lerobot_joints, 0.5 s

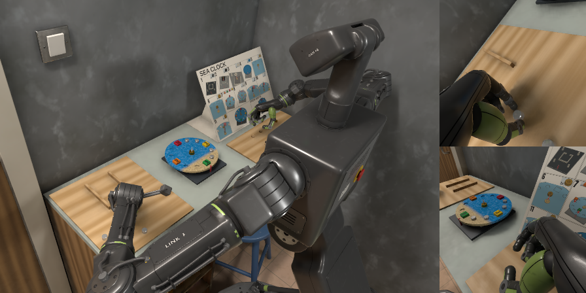R joints -6 85 -19 96 147 -47 -42, 375 -345 96, -20 61 -77, 91 40 9, 13, tips 17 27 107, 17 67 108, 6 43 74, -10 40 66, -21 39 60. L joints 37 67 -59 116 50 -45 24, 431 247 25, -1 -1 -100, -88 47 0, 7, tips 15 -31 124, 15 -63 125, 7 -43 74, -10 -40 66, -21 -39 60. Torso joints 445. Base. Camera -164 679 864, 45 -65 -61, -77 -63 9
{"right_j1.pos": -5.9, "right_j2.pos": 85.3, "right_j3.pos": -18.8, "right_j4.pos": 96.2, "right_j5.pos": 147.1, "right_j6.pos": -47.2, "right_j7.pos": -42.2, "right_grip.pos": 13, "right_thumb_x.pos": 16.9, "right_thumb_y.pos": 27.1, "right_thumb_z.pos": 106.5, "right_index_x.pos": 17.3, "right_index_y.pos": 66.8, "right_index_z.pos": 108.0, "right_middle_x.pos": 6.5, "right_middle_y.pos": 43.4, "right_middle_z.pos": 74.4, "right_ring_x.pos": -9.9, "right_ring_y.pos": 40.1, "right_ring_z.pos": 66.1, "right_little_x.pos": -21.5, "right_little_y.pos": 38.7, "right_little_z.pos": 59.9, "left_j1.pos": 36.6, "left_j2.pos": 66.9, "left_j3.pos": -59.5, "left_j4.pos": 115.7, "left_j5.pos": 50.5, "left_j6.pos": -45.4, "left_j7.pos": 24.4, "left_grip.pos": 7, "left_thumb_x.pos": 15.4, "left_thumb_y.pos": -30.9, "left_thumb_z.pos": 124.3, "left_index_x.pos": 15.3, "left_index_y.pos": -62.9, "left_index_z.pos": 125.3, "left_middle_x.pos": 6.6, "left_middle_y.pos": -43.3, "left_middle_z.pos": 73.9, "left_ring_x.pos": -10.0, "left_ring_y.pos": -40.0, "left_ring_z.pos": 66.1, "left_little_x.pos": -21.5, "left_little_y.pos": -39.3, "left_little_z.pos": 59.9, "t1.pos": 444.6, "forward.pos": 0.0, "left.pos": 0.0, "turn_left.pos": 0.0}

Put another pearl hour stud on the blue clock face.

{"right_j1.pos": -5.9, "right_j2.pos": 85.3, "right_j3.pos": -18.8, "right_j4.pos": 96.2, "right_j5.pos": 147.1, "right_j6.pos": -47.2, "right_j7.pos": -42.2, "right_grip.pos": 14, "right_thumb_x.pos": 17.0, "right_thumb_y.pos": 26.9, "right_thumb_z.pos": 106.6, "right_index_x.pos": 18.1, "right_index_y.pos": 66.5, "right_index_z.pos": 107.9, "right_middle_x.pos": 5.7, "right_middle_y.pos": 43.8, "right_middle_z.pos": 74.0, "right_ring_x.pos": -10.0, "right_ring_y.pos": 40.1, "right_ring_z.pos": 65.9, "right_little_x.pos": -21.2, "right_little_y.pos": 38.6, "right_little_z.pos": 60.0, "left_j1.pos": 36.5, "left_j2.pos": 66.9, "left_j3.pos": -59.5, "left_j4.pos": 115.6, "left_j5.pos": 50.4, "left_j6.pos": -45.4, "left_j7.pos": 24.4, "left_grip.pos": 0, "left_thumb_x.pos": 15.7, "left_thumb_y.pos": -40.2, "left_thumb_z.pos": 121.7, "left_index_x.pos": 16.6, "left_index_y.pos": -53.6, "left_index_z.pos": 122.7, "left_middle_x.pos": 6.6, "left_middle_y.pos": -43.3, "left_middle_z.pos": 71.9, "left_ring_x.pos": -10.0, "left_ring_y.pos": -40.0, "left_ring_z.pos": 64.1, "left_little_x.pos": -21.0, "left_little_y.pos": -39.3, "left_little_z.pos": 57.8, "t1.pos": 444.6, "forward.pos": -0.1, "left.pos": 0.0, "turn_left.pos": 0.0}
